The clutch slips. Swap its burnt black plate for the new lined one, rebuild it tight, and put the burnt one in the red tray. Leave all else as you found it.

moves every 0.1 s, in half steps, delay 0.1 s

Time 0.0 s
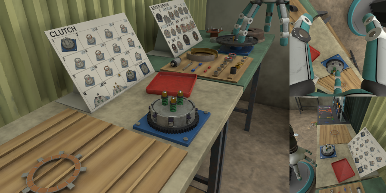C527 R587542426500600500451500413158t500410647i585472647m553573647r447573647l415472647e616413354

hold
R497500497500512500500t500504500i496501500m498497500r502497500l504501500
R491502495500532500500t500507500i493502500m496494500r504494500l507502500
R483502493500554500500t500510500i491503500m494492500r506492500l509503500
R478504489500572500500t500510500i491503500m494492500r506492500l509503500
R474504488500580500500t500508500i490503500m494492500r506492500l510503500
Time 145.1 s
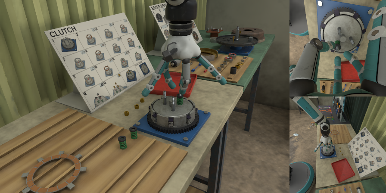C527 R522572402500600499483501599031t500477647i607465634m514519647r486519646l387463629e578431364

R503536499502500501500
R503522499
hold
hold
R502498501
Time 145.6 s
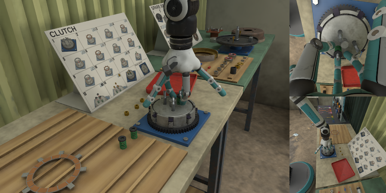C527 R522579402500600500484500599031t500477647i607465634m514519647r486519646l387463629e573435367

hold
Rt500503500i506498495m498498500r501498500
Rt500505500m496496500r503496500
Rt500505500m496496500
Rt500505500m496495500r503496500
Rt500505500m497495499r503496500
Rt500505500m497495499r503496500
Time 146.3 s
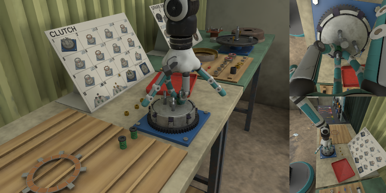C527 R522579402500600500484500599019t500483647i611464631m510514647r489514647l387463629e574435367

Rt500501500m499499500r503496500
Rt500502499m499498499r501499499
Rt500506497i500500499m497495497r502497497l503501503
Rt500508495i497501503m496494496r503496496l506502505
R502492501t500507497i495502505m497495497r502496498l506502505
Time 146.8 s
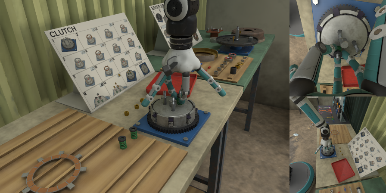C527 R522579402500600500484500599015t500485647i610464632m509512647r491512646l388463630e574435367

R502476501t500506497i495502504l506502505
R502456501i496502503l506502505
R503442499i498501502r503496498l506502505
R494440492500494500500r503496497l506502504
R471452472500480500500i501499499l506502504
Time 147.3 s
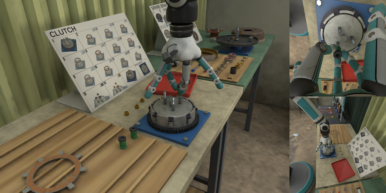C527 R522569402500600500484500599014t500485647i601467639m509512647r491513647l398466638e577431365

R444474451500468500500m497495497l506502504
R423496430500464500500i499500501l506502504
R412512420498464499500i497501502l505502503
R410522418498466499500t500507496i498501502r503495498
R412530418499468502500m496494497l502501501
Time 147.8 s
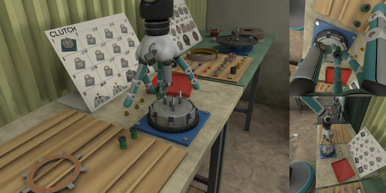C527 R503567386500600500456500590014t500485647i599467640m509512647r491512646l406469643e572432357

R414536421499470502500t500508496r504495497l502501501
R415542423499468502500t500507496m496494496r504494496l503501501
R420554427499466502500
R430562434499466502500l503501501
R450566453499472502500
